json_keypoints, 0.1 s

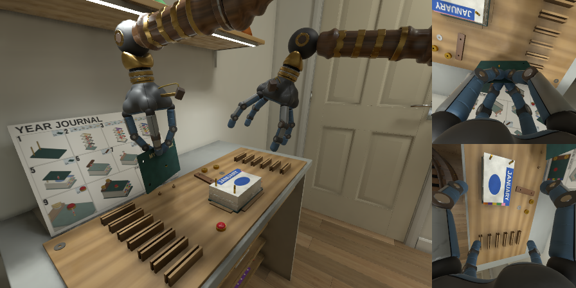R 526 -84 1009, 32 20 -93, 77 -62 14, 186, tips 0 -103 179, 103 0 179, 0 102 179, -103 0 179. L 709 184 988, -10 -7 -99, -84 54 5, 5, tips 0 13 178, 11 1 178, -1 -12 178, -12 -1 178. Base. Camera 249 504 1168, 59 -75 -30, -79 -61 -1
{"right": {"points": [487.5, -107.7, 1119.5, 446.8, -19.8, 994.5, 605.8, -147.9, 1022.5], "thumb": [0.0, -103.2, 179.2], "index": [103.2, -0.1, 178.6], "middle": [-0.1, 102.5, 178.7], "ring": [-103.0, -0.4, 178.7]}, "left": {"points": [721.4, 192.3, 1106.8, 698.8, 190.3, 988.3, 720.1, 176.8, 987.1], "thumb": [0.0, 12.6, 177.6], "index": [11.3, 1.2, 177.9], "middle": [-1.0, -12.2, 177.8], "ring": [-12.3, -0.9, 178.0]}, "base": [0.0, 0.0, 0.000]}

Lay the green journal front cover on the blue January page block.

{"right": {"points": [477.3, -113.6, 1112.3, 441.1, -24.6, 986.5, 614.1, -127.0, 1033.7], "thumb": [0.0, -103.6, 178.4], "index": [102.3, -0.1, 178.9], "middle": [-0.1, 102.4, 179.0], "ring": [-102.7, -0.3, 178.8]}, "left": {"points": [698.9, 158.8, 1111.0, 668.0, 144.7, 995.5, 686.3, 136.9, 993.3], "thumb": [0.0, 0.8, 170.5], "index": [-8.0, -0.2, 165.9], "middle": [0.3, 6.1, 166.6], "ring": [6.1, 1.1, 167.0]}, "base": [0.1, 0.1, 0.000]}
